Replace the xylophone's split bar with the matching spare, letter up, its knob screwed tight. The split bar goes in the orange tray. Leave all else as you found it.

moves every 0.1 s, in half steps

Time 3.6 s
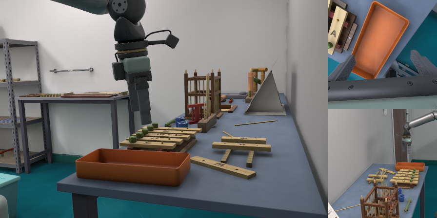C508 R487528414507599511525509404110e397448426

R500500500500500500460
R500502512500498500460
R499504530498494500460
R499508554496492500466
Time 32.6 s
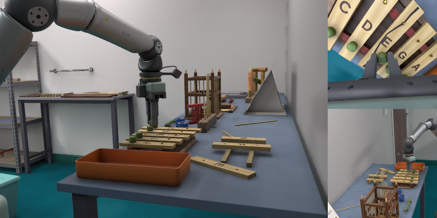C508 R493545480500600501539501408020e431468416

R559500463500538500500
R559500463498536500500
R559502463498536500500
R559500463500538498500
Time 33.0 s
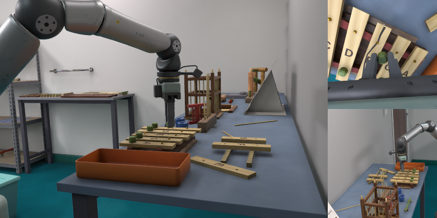C508 R506545472500600500511500401020e435472417

R557500463500538498500e524526497
R557500465500536500500e528528501
R557504465500536500500e526528507
R553510469500534500500e526528507
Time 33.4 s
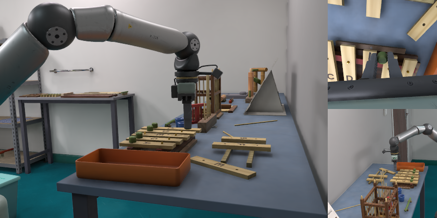C508 R519546464500600500482500402020e441478417

R541538475500526500500e524530503
R528564483500516498500e522528497
R514568492
R504560496
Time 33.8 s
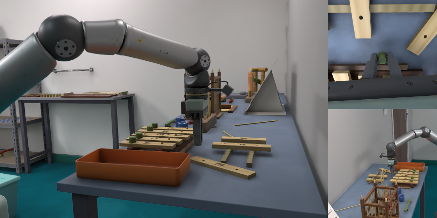C508 R524559461500600500472500404020e446484417

R498544500500500500500
R500526500
hold
R500504500
hold
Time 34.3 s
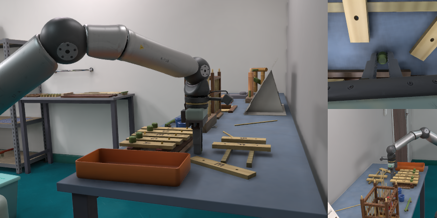C508 R524563461500600500472500404020e447485417

hold
R500500500
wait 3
R500500500500500500522
hold
hold
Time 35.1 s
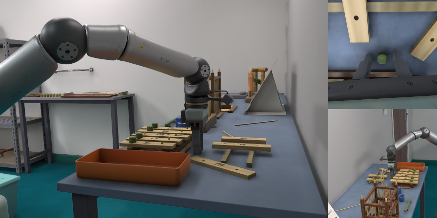C508 R524563461500600500472500404042e447485417

hold
R500492500
R500476500
R496452502
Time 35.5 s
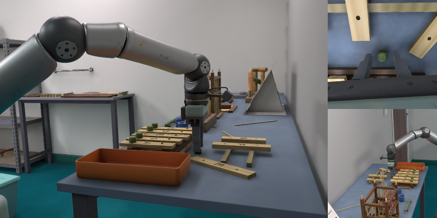C508 R524560461500600500472500404042e447485417

R490428508498500498500
R478426517494502486500
R457454531487504466500
R441480543481504450500
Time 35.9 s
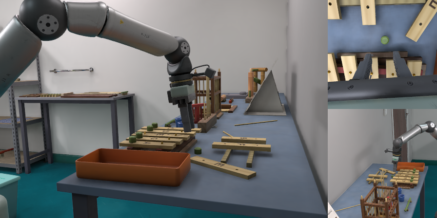C508 R517547466519598493470499405042e436472419

R431492548479506442500
R427496550481506442500e397428558
R425496548481504446500e415452558
R433496544483504452500
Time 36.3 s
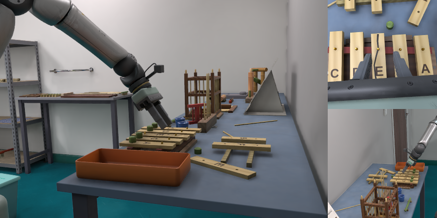C508 R501546477557579479467499406042e414456431

R451494535489504462500
R470496521493504474500
R486498510496502488500
hold
